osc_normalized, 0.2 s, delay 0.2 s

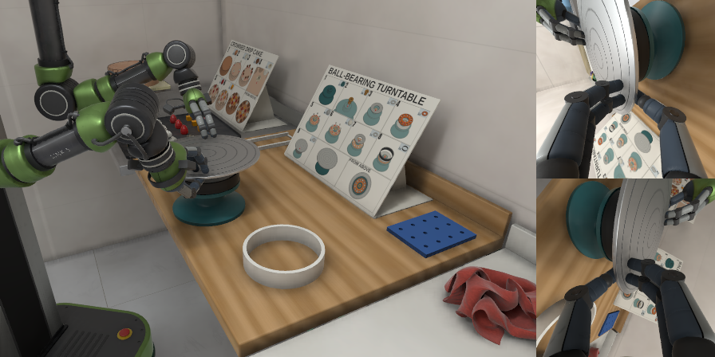R 520 -41 146, 16 85 -51, -11 53 84, 4, tips 0 -13 145, 12 11 146, -12 6 146. L 473 178 143, 51 -70 -50, -12 52 -85, 4, tips 0 12 146, 12 -11 146, -12 -7 146. Base. Camera 793 -778 522, -15 88 -45, 98 17 0

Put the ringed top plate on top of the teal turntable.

[0.002, 0.002, -0.021, 0.000, 0.000, 0.000, 1.00, 0.000, 0.000, 0.000, 0.000, 0.000, 0.000, 0.000, 0.000, 0.000, 0.001, 0.002, -0.022, 0.000, 0.000, 0.000, 1.00, 0.000, 0.000, 0.000, 0.000, 0.000, 0.000, 0.000, 0.000, 0.000, 0.000, 0.000, 0.000]
